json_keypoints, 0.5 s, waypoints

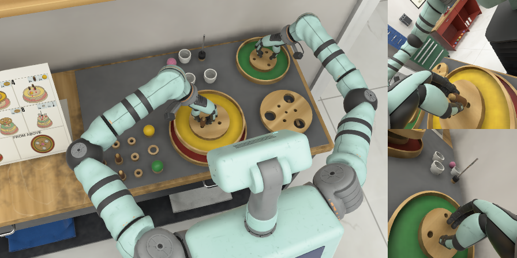R 661 -352 54, -1 -2 -100, 65 76 -3, 24, tips 12 21 105, 17 57 105, 3 58 105. L 469 -31 128, 0 1 -100, 39 92 0, 11, tips 13 -29 104, 20 -54 105, 5 -51 105. Base. Camera -42 256 1226, 40 -20 -89, -36 -93 5
{"right": {"points": [662.7, -349.0, 174.3, 646.7, -368.1, 54.9, 675.2, -335.0, 53.8], "thumb": [12.4, 21.2, 104.8], "index": [17.5, 57.2, 105.0], "middle": [3.4, 57.7, 104.9]}, "left": {"points": [469.1, -32.1, 247.6, 474.7, -17.0, 127.7, 462.6, -45.7, 127.6], "thumb": [12.5, -28.5, 104.4], "index": [19.8, -53.6, 105.4], "middle": [5.4, -50.9, 105.1]}, "base": [0.0, 0.0, 0.000]}

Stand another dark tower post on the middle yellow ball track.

{"right": {"points": [662.7, -348.7, 174.4, 646.9, -367.7, 55.0, 675.1, -334.9, 53.9], "thumb": [12.3, 21.2, 104.8], "index": [16.9, 57.3, 105.0], "middle": [3.4, 57.8, 104.9]}, "left": {"points": [473.5, -29.0, 240.3, 474.3, -21.4, 120.1, 466.6, -39.8, 120.6], "thumb": [13.5, -36.2, 102.2], "index": [19.0, -49.0, 104.2], "middle": [5.3, -47.5, 103.9]}}
